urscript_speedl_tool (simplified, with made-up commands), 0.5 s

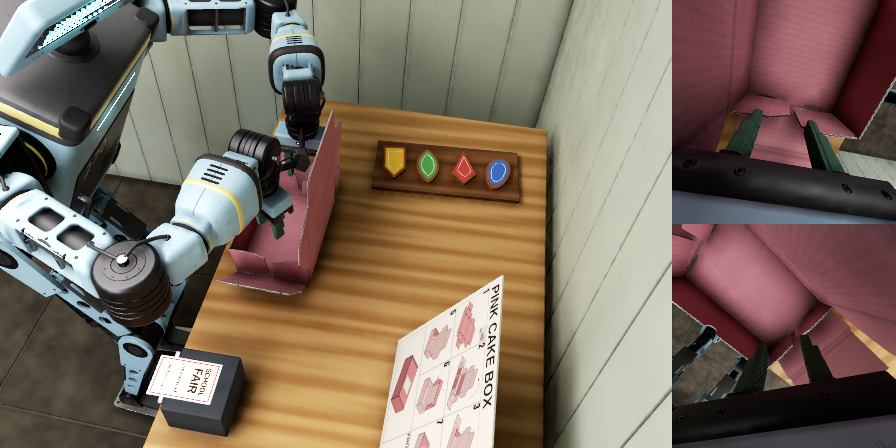R -133 975 818, 4 100 7, 69 2 -73, 40. L -74 1034 1020, 0 100 0, -98 0 21, 53. Base. Camera 1118, 0 77 64, 100 1 0

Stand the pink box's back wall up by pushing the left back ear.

right: speedl(in_tool([-0.162, 0.159, -0.026, 0.13, 0.26, 1.44]), a=5)
right: rq_move(163)
left: speedl(in_tool([0.000, 0.000, 0.000, 0.00, 0.00, 0.00]), a=5)
left: rq_move(128)
set_base([0.000, 0.000, 0.000])
